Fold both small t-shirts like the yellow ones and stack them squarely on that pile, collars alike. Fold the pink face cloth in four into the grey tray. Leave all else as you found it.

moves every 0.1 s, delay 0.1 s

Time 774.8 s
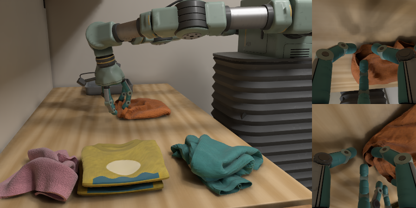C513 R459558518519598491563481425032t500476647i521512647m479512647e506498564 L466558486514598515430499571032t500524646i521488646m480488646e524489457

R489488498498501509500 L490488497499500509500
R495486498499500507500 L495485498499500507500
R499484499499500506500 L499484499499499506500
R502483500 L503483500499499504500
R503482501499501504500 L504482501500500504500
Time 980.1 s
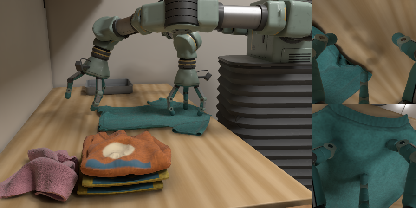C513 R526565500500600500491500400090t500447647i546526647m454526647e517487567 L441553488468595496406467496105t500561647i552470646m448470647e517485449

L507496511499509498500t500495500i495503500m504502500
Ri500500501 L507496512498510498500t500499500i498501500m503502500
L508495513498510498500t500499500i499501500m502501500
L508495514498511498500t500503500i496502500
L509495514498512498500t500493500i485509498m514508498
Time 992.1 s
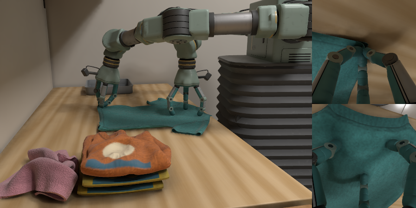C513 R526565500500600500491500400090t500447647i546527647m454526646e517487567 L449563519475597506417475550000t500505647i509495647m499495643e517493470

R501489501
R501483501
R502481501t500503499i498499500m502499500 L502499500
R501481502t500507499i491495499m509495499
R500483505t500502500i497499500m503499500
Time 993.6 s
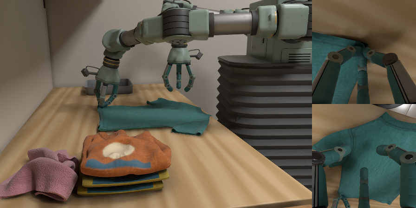C513 R521548523500600500491500400049t500466646i527516646m472516646e521473589 L449564519475597506417475550000t500505647i509495647m499496643e517493470

R491497536t500514495i483490493m517490493
R491498533t500502500i498499500m502499500 Lm523517478
R492500531t500506498i494496498m506497498
R492500529t500497503i507504504m494504504
R493501527t500500501i499500501m501500501
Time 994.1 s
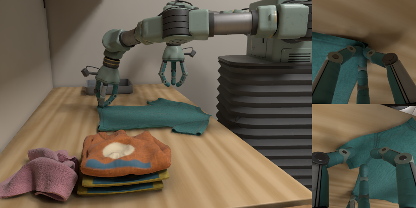C513 R516548539500600500491500400029t500475645i518510644m481511644e526475607 L449564519475597506417475550000t500505647i509495647m499495643e517493470

R493502525t500506498i491495497m508495497
R494502522t500502500i498499500m501499500
R494503521t500507498i493496497m507496497
R494503519t500497501i504502502m497502502
R495503518t500498502i506503503m495503503
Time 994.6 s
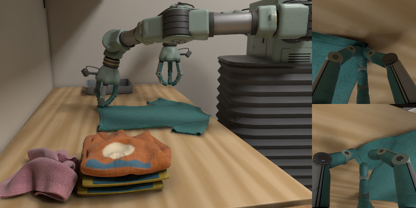C513 R514549548500600500491500400020t500479645i514508644m485509643e530477615 L449564519475597506417475550000t500505647i509495647m499495643e517493470

R497502512i507504503
hold
hold
hold
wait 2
R501498498
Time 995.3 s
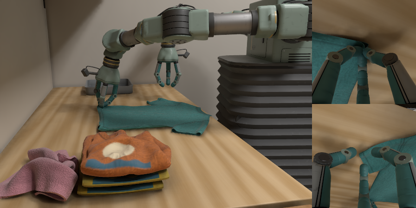C513 R512550553500600500491500400032t500476647i521512647m479512647e532478619 L449564519475597506417475550000t500505647i509495647m499495643e517493470

R501498497
hold
hold
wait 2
R498500497500497500500
R495502496500495500500
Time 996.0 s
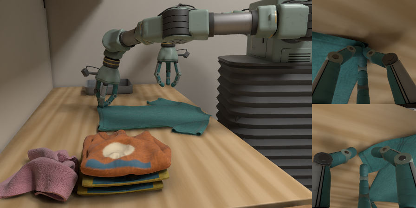C513 R512550552500600500491500400032t500476647i521512647m479512647e532478618 L449564519475597506417475550000t500505647i509495647m499496643e517493470

R491506494500492500500
R489509493501491500500
R489514493500489500500
R490518493500488500500
R492520494500489501500
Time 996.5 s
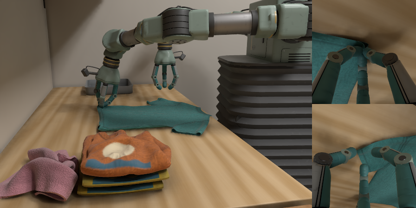C513 R509553550500600500501500400032t500476647i521512647m479512647e530481615 L449564519475597506417475550000t500505647i509495647m499496643e517493470

R494521495500491501500
R497521496500494501500
R498520498
R500513499
hold
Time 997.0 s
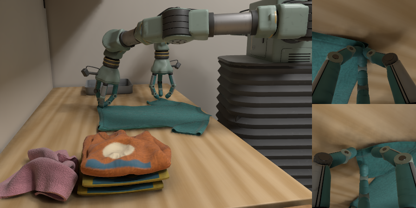C513 R506562548500600500513500401032t500476647i521512647m479512647e528489613 L449564519475597506417475550000t500505647i509495647m499496643e517493470

R501501499
hold
R501499499
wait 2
R501500499
hold
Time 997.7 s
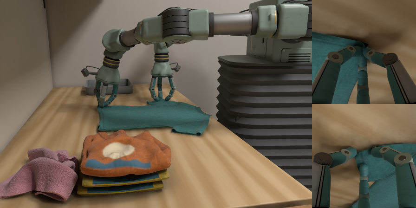C513 R506564548500600500514500401032t500476647i521512647m479512647e528491613 L449564519475597506417475550000t500505647i509495647m499496643e517493470

R501501499
R501501500
R501502500
Rt500505498i495497498m505497498
R501501499t500513495i485491493m515491493
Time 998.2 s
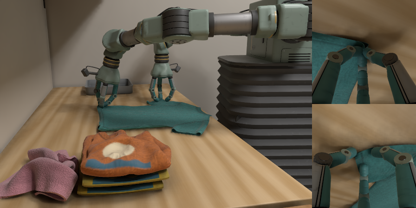C513 R506565548500600500514500401031t500476647i521512646m479512647e528491613 L449564519475597506417475550000t500505647i509495647m499496643e517493470

Rt500519491i477487487m523487487
R501500499t500517492i479488487m521488487
Rt500507497i491495495m509495495
R501500499t500502500i496498499m504498499
Rt500499501i499500501m501500501
Rt500498502i501501502m499501502
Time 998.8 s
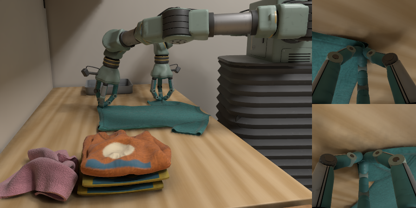C513 R506566548500600500514500401004t500488643i508504641m491504642e528492613 L449564519475597506417475550000t500505647i509495647m499496643e517493470

Rt500498502i503502502m498502502
R501500500t500498502i503503503m497502502
Ri504503503m497502502
Rt500498501m497502502
hold
Rt500498501i503502502m497502502
hold
Rt500497501i504503502m496502502
Rt500501500i500500501m500500501
Rt500506497i493496497m507496497
Rt500512494i487492492m513493492
